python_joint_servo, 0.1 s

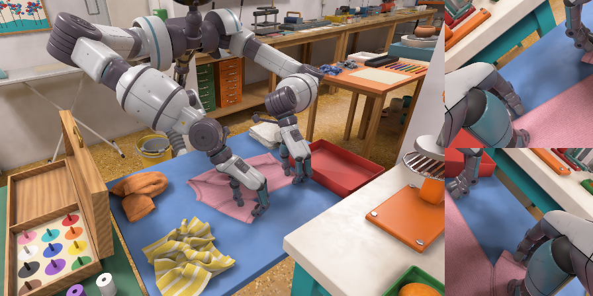R joints -37 136 43 93 86 -23 30, 846 -242 21, 0 1 -100, 91 42 0, 31, tips 22 32 153, 30 84 154, 6 84 154. L joints 97 25 -71 95 37 -80 59, 821 -35 21, -1 0 -100, -99 11 1, 27, tips 21 -35 153, 30 -82 155, 6 -82 155. Torso joints 363. Base. Camera 1323 -623 585, -73 46 -51, 55 83 -5
right.servo_j([-0.652, 2.382, 0.753, 1.622, 1.495, -0.399, 0.520])
right.gripper.move(0.031)
right.move_thumb(0.022, 0.032, 0.153)
right.move_index(0.030, 0.084, 0.154)
right.move_middle(0.006, 0.084, 0.154)
left.servo_j([1.699, 0.434, -1.248, 1.665, 0.651, -1.392, 1.036])
left.gripper.move(0.027)
left.move_thumb(0.021, -0.035, 0.153)
left.move_index(0.030, -0.082, 0.155)
left.move_middle(0.006, -0.082, 0.155)
torso.move(0.363)
base.move(0.000, 0.000, 0.000)

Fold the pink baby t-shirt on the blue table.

right.servo_j([-0.657, 2.384, 0.752, 1.617, 1.503, -0.400, 0.512])
right.gripper.move(0.032)
right.move_thumb(0.022, 0.032, 0.154)
right.move_index(0.030, 0.084, 0.155)
left.servo_j([1.696, 0.434, -1.251, 1.662, 0.646, -1.387, 1.037])
left.gripper.move(0.028)
left.move_thumb(0.021, -0.033, 0.154)
left.move_index(0.030, -0.081, 0.155)
